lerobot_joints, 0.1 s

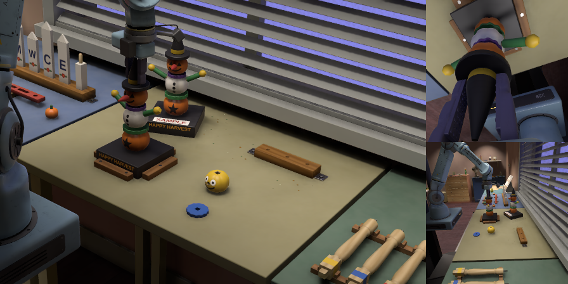R joints -33 22 -41 116 3 57 157, 478 0 214, 0 0 -100, -19 -98 0, 30. Torso joints 485. Camera -616 -949 817, 73 50 -46, 58 -81 5
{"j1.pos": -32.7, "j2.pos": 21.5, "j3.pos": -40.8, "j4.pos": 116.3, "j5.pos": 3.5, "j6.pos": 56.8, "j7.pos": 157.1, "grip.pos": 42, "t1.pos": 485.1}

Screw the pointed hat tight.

{"j1.pos": -32.7, "j2.pos": 21.5, "j3.pos": -40.8, "j4.pos": 116.3, "j5.pos": 3.5, "j6.pos": 56.8, "j7.pos": 157.1, "grip.pos": 64, "t1.pos": 485.1}
